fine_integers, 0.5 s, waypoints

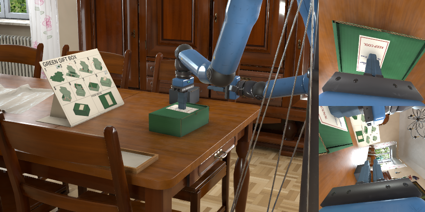R 441 -216 154, 99 11 0, 0 0 100, 12. L 490 -60 86, 4 0 -100, -3 100 0, 0. Base. Camera -587 1659 636, 55 -79 -26, -82 -57 0
44137,-21575,15405,11538,12866,12927,1226,48997,-5981,8617,-393,31042,45,0,0,0,0

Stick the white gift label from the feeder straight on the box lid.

44757,-22118,15805,11555,12888,12945,1226,47391,-6121,9417,-401,31017,52,31,5,-9,-5
